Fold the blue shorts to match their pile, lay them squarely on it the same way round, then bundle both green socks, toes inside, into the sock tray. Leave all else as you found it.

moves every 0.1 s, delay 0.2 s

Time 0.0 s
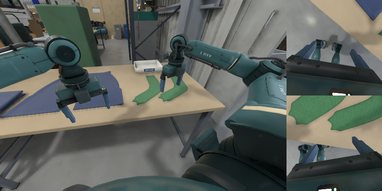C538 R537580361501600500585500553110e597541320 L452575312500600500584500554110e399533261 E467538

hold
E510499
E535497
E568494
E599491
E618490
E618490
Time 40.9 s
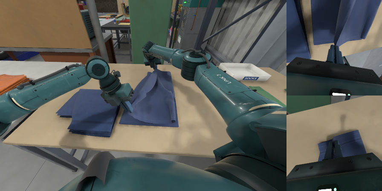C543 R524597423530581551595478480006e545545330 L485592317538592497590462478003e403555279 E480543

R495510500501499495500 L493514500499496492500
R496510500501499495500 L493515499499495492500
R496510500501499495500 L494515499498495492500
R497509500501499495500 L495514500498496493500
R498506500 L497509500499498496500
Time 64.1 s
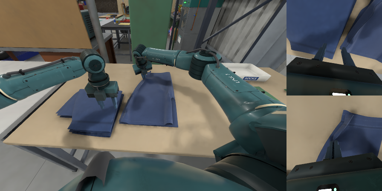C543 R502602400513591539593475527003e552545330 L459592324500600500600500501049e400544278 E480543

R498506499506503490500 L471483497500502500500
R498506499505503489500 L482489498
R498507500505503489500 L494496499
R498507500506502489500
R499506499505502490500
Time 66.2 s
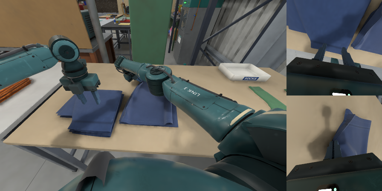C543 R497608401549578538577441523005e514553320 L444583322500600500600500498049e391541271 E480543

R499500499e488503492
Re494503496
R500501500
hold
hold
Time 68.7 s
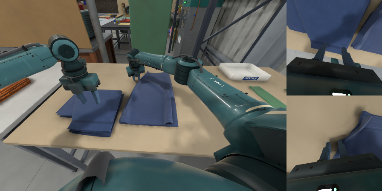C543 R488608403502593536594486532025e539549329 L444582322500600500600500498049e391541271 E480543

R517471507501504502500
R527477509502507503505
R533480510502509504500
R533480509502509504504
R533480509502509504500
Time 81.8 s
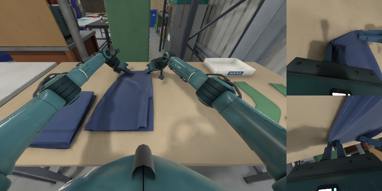C543 R507597410449569552419482444012e557558310 L475596409553573544578478442014e436555311 E500543

L501504498499501500500e510496500
Le506498500
R499503499500500500494 L501504498499501501493
R499503500500500500494 L501504499499500501493
R500503500 L501504499499500500495
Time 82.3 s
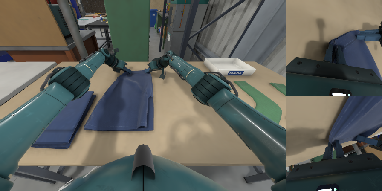C543 R506596410443567548423476441012e553555310 L475595409557571541575474440013e445550311 E500543

hold
hold
L499504500
hold
hold
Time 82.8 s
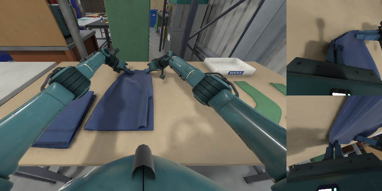C543 R506596409442566548423476441007e554556310 L476595408557571540575474439007e445550311 E500543

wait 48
R501495499501497499500 L499496499501502501500e477510499
R500487497502495499500 L499488497503504501500e462513498
R500480496503494500500 L499483494504506500490
R501477494504494501500 L501478492505507499500
R501476493505493501500 L501476492505507499500
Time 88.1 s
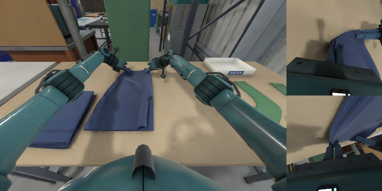C543 R506594408441566546425477438006e556556310 L475593408558571540574476437006e437553311 E500543

R500477491505493501500 L500476491505507499500
R501476491505493501500 L500476491505507498500
R501476490504493501500 L500476490505507498500
R500476490504493502500 L500477490505507498500
R501477490504493502500 L500477489504506499500
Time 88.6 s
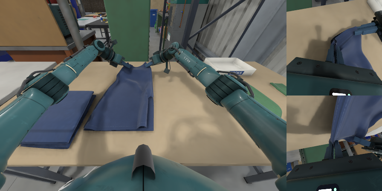C543 R506580404434561544435482426006e567556309 L476580403565566539564481425006e423554308 E500543

R501481491504494501500 L501481491504505499500
R500489495 L500489495
hold
L499501500500501500500
hold
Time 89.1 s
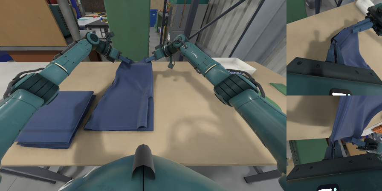C543 R506571400429557541442485420006e571555309 L476571399569562537557485419006e419553307 E500543

L500500500
hold
R501497498500499500500 L500496498500502500500
R501488492502496501500 L499486494502505498500
R501478487504493502500 L498477490504508496500
R501475485505492502500 L498475487504508497500
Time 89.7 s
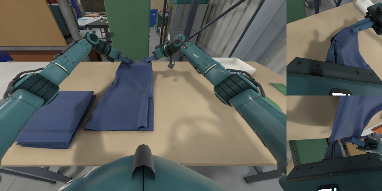C543 R506571400429557540442485420006e571555308 L476571398570562536556485418006e419553307 E500543

R501476486504493502500 L499476486504507498500
R501477486504493502500 L499477486505507498500
R501478485504492502500 L499478485505507498500e488496496
R500479484503493501500 L499480484504507498500e488495496
R500479483503493501500 L499480484503506498500
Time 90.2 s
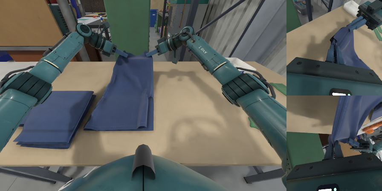C543 R506560392422552535453489412006e577554307 L476558392577556531544489411006e415552306 E500543

R501480483503493501500 L499481484503506498500
R501482481503493502500 L499482482504506498500
R501483479503493501500 L499484479503506498500
R501484476503493501490 L498484476503507499500
R501484474503493501500 L499486475503507499500
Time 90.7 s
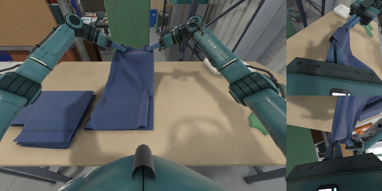C543 R506549383417548528465494406006e582553306 L476548383582551525533494406006e409550304 E500543

R502486473502493501500 L499487474502507498500
R501488473501492501500 L499488473501508498500
R501490472501491501500 L499490473501508499500
R501491472501491500500 L499491472501508499500
R501492471501491500500 L499492472501508499500e489500493
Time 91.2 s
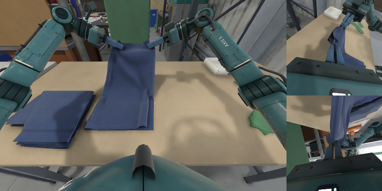C543 R506541370413545519478497403006e588553304 L476541370587547517521497402006e403552300 E500543

R501492471501492500500 L498494472501508500500
R502494471501492500500 L499495471501508500500
R501496470501491499500 L499496470501508500500
R501498470501491498500 L499498471501509501500
R501499471501492498500 L498500471500509501500
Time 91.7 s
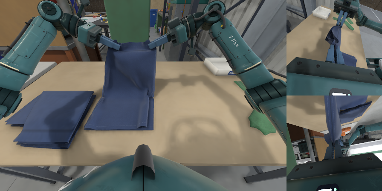C543 R506537355411544507492499400005e592555301 L476537355589545506507499400006e397553296 E500543

R502500471501492498500 L499501471500508501500
R502502470501491498500 L498502471501508502500
R501503470501491498500 L498503471501508502500e491501492
R501505471501491497500 L499505472501508502500e491501492
R502506471501491497500 L499507472501508503500
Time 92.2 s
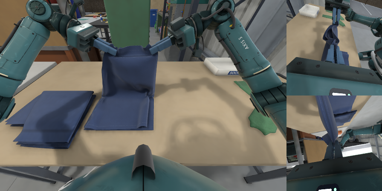C543 R506537339412547494508502400005e596557299 L476537339588546493492501400006e393556293 E500543

R502507472501492497500 L499509472502509503500
R501508472502492496500 L498509472502509503500
R501510472502491496500 L498511473501508504500
R502512473502491496500 L498512474502508504500
R502513474502491496500 L499513474502509504500
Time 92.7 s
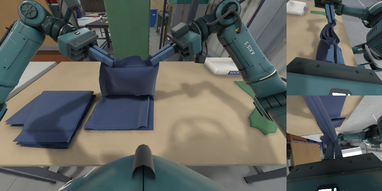C543 R506540324416551483522504403005e598559297 L476540325585550482477504403006e389558289 E500543

R501514475503491495500 L499514475502509504500
R501516476503491495500 L499516476503509505500
R501517476503491495500 L498517477503509505500e495501494
R501518477503490495500 L498518478503509505500
R501519478504490495500 L498519478504509505500
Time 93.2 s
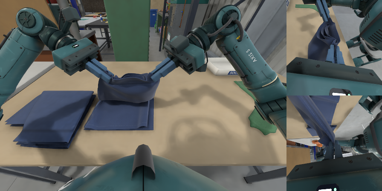C543 R506547311423558473537506407005e600561295 L476547311578557473463506407006e387560286 E500543

R501520480504491495500 L499521479504509505500
R501521481504491495500 L499522481504509505500
R501522482505490495500 L499522483504509506500
R501523483505490495500 L498523483505509506500
R501523484505490495500 L499524484505509505500
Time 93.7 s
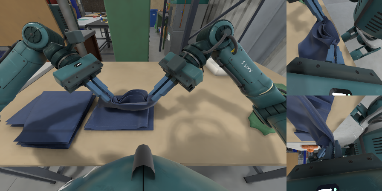C543 R506558299433565465552509415006e600564294 L475558300568564465448509415006e385563283 E500543

R501524486505490495500 L499525486505509505500
R501525487506490495500 L499525487506510506500
R501526488506491495500 L498526488506510506500
R501527489506490495500 L498527490506510505500
R501523492505491495500 L499523492505508504500
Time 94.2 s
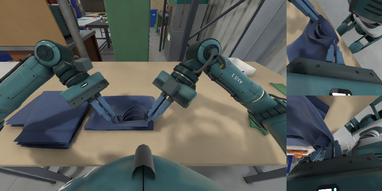C543 R506570291444573461567512427006e598568294 L475570292556573462434512426006e386566283 E500543

R501512496503495497500 L499512496503505503500
hold
L498501500
hold
R502502499500499499500 L499503499500501501500
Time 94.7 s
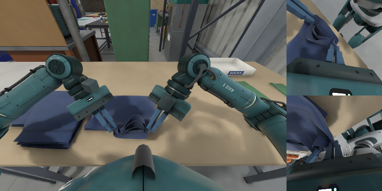C543 R506579288452579461575514436006e597570294 L475579289549579462426514434006e387568283 E500543

R502507497502497498500 L499507497502502502500
R502512495503496497500 L498511494503504503500
R502513494503496497500 L497513494503504503500
R502513495502496498500 L498514495502504503500e499500499
R502513496502496498500 L498514495502504503500
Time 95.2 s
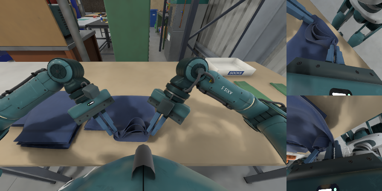C543 R506582286455581461578514439006e596571294 L475582287546580462424514437006e387569282 E500543

R502514497503495497500 L497514496503505503500
R502514497503495497500 L497514496503505503500
R503514498503496497500 L497514497503504503500
R503514498503496497500 L497514497503504503500
R503514499503495497500 L497515498503504503500
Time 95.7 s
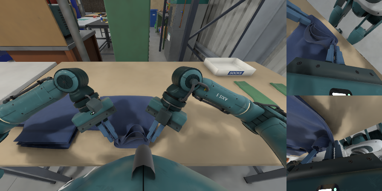C543 R506589284460583462582515445006e596573293 L475589285541583463419515444006e387570281 E500543

R503514499503495496500 L497515498503505504500
R503512500502496497500 L497513499502504504500
R503507500
R503503500501499498510 L496503500500501502510
R504501500 L495502500
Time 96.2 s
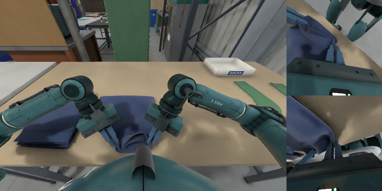C543 R506595284464586463586516452006e595575293 L475595284536586465415515450006e388573281 E500543

R506500500500500498517 L493502500500500502514
R506499500 L494500499
R508500498 L492500497
R512501497 L489501496
R514501496 L486501495
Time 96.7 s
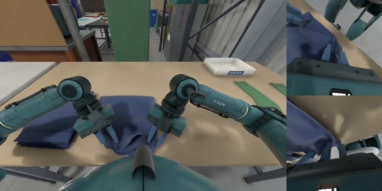C543 R509595283466587464587514452023e596575292 L472595284535587465415514450023e386572279 E500543

R515501496 L485501494
R516500496 L484500495
R517498497 L484498496
R516493499 L485493497
R513484501 L486484499
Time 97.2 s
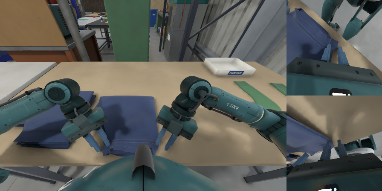C543 R517596281466587464587514452023e603574287 L464596282535587465415514450023e380569272 E500543

R512475504 L487475504
R511466511 L488467511
R509467513 L490468513
R504481508 L495481508
R501495502
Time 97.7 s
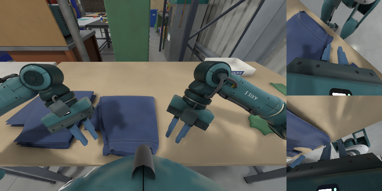C543 R523583284466587464587514452023e608568286 L457584284535587465415514450023e376563269 E500543

hold
hold
R496498510499505499540 L498497510499495501540
R493495521497511498540 L496495521498489502540
R491494525497514497539 L496494527497486503540
R491495525497515497500 L496495526496486503500
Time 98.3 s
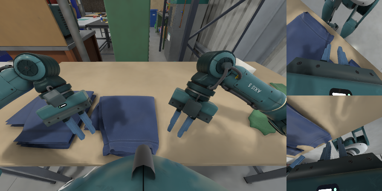C543 R524580287465587464585513450025e607565288 L456580287536587465416513448024e376562271 E500543

R491496525497515497500 L496495526497486503500
R491496525497515498500 L496497526497487503500
R491497525497515498500 L497497526497487503500
R491497525497514498500 L498498526497486503500
R491498525497514497500 L498499525497486503500
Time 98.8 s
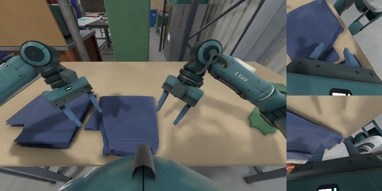C543 R519578300461587469569505428064e603563292 L454577300539587469431506428064e379561275 E500543

R491499525497515497500 L498499525497486502500
R492500525497515497500 L498499526497487502500
R492501524497514498500 L499500526497487503500e505495509
R492501525497514498500 L499502526498486503500
R492501525497514497500 L499502526498486503500
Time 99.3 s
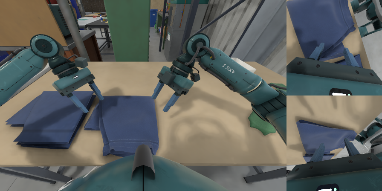C543 R514577314458587475547497412064e598561297 L453577314542587474452498413064e382560280 E500543

R492503525497515497500 L499503526497486503500
R492505525497514498500 L500504525497487503500
R493505525498514498500 L499505526497487503500
R492505525498514497500 L499506526497487502500
R492507525497515497500 L499507526497486502500
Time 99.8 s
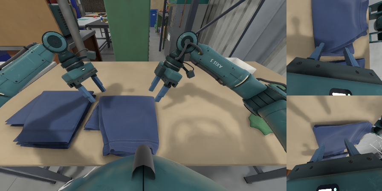C543 R510578327456588481522490403064e592559300 L452578328543588480476491404064e386558285 E500543

R493507523497514498500 L499507524498487503500
R496504514498509499500 L500504514499492502500
R499501505 L500501505
hold
hold
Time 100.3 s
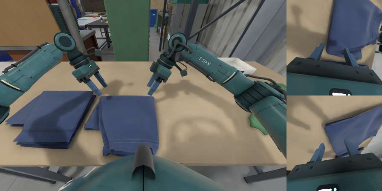C543 R507581339456589487499485401064e587558303 L452581340543589485497485401064e390558289 E500543

R499510502499500500486 L504511501499500500486
R497520504 L507521503498500500500
R497526505498500500500 L508526504497500500500
R498524505498500500500 L507524503497499500500
R498520503 L504520502
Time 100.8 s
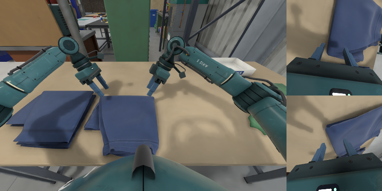C543 R506585340456589486498484401053e586559303 L453585341543589485498484401055e391560290 E500543

R499516501 L501516501500500500500
R500511500 L500511500
R501508500 L500508500
R500506500 L500506500
R500505500 L500505500
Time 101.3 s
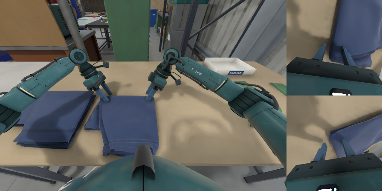C543 R505595341456589485498482402050e585564303 L455595342543589483498481402050e393564290 E500543

hold
hold
hold
R500501499498500500494 L500503498498500500495
R500501498497500500488 L500502497497500500489
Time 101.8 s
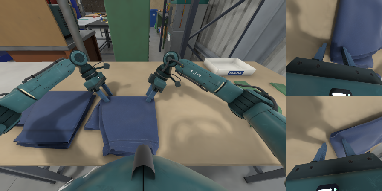C543 R505597341456589485498482402050e585565302 L455596342543589483498482402049e393565290 E500543

R500501497497500500500 L500502496496500500500
R500501496497500500494 L500502495496500501492
R500501496496499500500 L500502495495500501500
R500500497495499500490 L500502495494500500490
R500500497495500500490 L500502495494501500490
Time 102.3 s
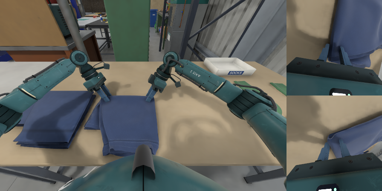C543 R506597340456588480498477403032e585565302 L455596341543588479499478403033e393565290 E500543

R500500497495500500494 L500501496494501500494
R500501496496500500500 L500502496
R500501497498500499490 L500503496498500501490
R500501496499500499490 L499503495499500501490
R500502497500500500493 L499503496499500500493
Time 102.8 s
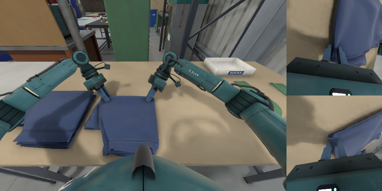C543 R506597338456586473499469405017e583565303 L455596339543586472498470405017e395565291 E500543

R500503498500500500493 L500503497499500500493
R500503499500500500494 L500503498499500501494
R500503499500500499494 L500504498500500501494
R501503500500500499495 L499504499500500500495
L499505499499500500495
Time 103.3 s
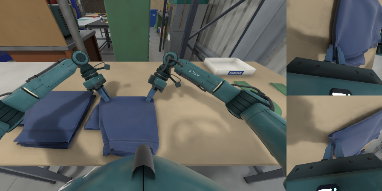C543 R505596337456585473499469405010e584565303 L455596338543585471499469405011e394565291 E500543

R500504500
hold
L500504499500501501500
hold
hold
R500491497502500500500 L500492497501500500500e495493498
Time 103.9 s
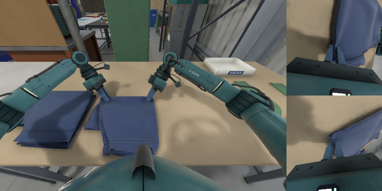C543 R505596337456585473498469405010e584565303 L455595338544585471498469405010e394565291 E500543

R500479495503500500500 L500479495502500500500
R501473494503500500500 L500473493503500500500
R501473494503500500500 L500472493503500499500
R501475492503500500500 L500475492503500499500
R500475491502500500500 L500475492502500500500
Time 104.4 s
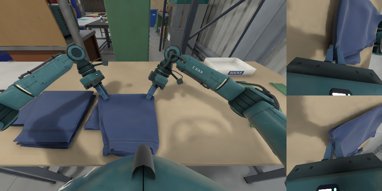C543 R505589335456586475498472404008e585563303 L455588336544586473498471404009e392562290 E500543

R500476491502500501500 L500476491502500500500
R501477491503500501500 L500477490503500500500
R501477489503500500500 L500478489503500499500
R500477487503500500500 L499478487502500499500
R500478486 L499478487502500500500
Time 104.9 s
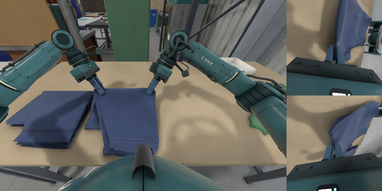C543 R506577331455587480498477403008e588557303 L456576331544587478498476403009e389558289 E500543

R501479486502500501500 L500478486502500500500
R501479485503500501500 L500479485502500500500
R500479484503500500500 L500479484503500499500
R500479483502500500500 L500479484503500499500
R500479483502500500500 L500479483502500500500
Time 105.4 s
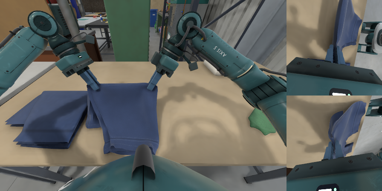C543 R506565323454587484498482402008e590552303 L455564324545587482498481402009e386554287 E500543

R501480483503499500500 L500480483502500500500
R501480483503499501500 L499480483502500500500e493490494
R500480482502500501500e503487498 L499480483503500499500e494489494
R501480482502500500500 L500480483e496491496
R501480482503500500500 L500481483502500500500e497491497
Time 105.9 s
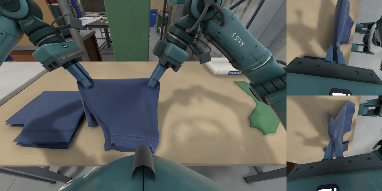C543 R506553314454588489499487401008e591546303 L456553315546588487498486401009e383549284 E500543

R501481483 L500481483503500500500e496490496
R500481483502500500500 L500480483503500500500
R500482482503500500500 L499481482502500500500
R500481481503500501500 L499482482502500500500
R501481481502500501500 L500482482503500499500
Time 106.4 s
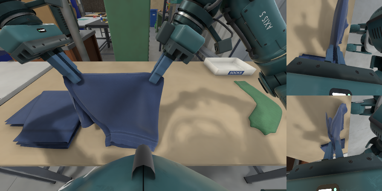C543 R506543305454588493499491400008e592539302 L456542306547588491498491400009e381544282 E500543

R501482481502500500500 L500481482503500499500
R500482481503500500500 L499482481502500500500
R500482481503500500500 L499482481502500500500
R500483480502500501500 L500482481502500500500
R501483480502500501500 L500482480503500500500
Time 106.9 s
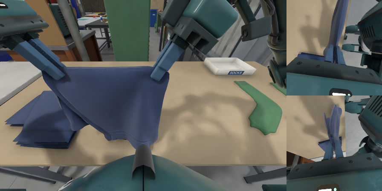C543 R506534295453588497498496400008e591531302 L456533296547588496498496400009e380538281 E500543

R501484481503500500500 L499484481
R500490488 L499490488501500500500
R500497496
hold
hold
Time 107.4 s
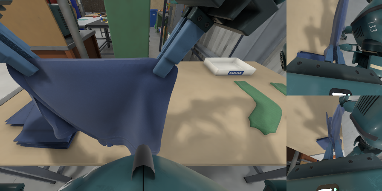C543 R505526286452588502498501400008e589523301 L455525287548588499499500400009e381533280 E500543

hold
hold
hold
hold
hold
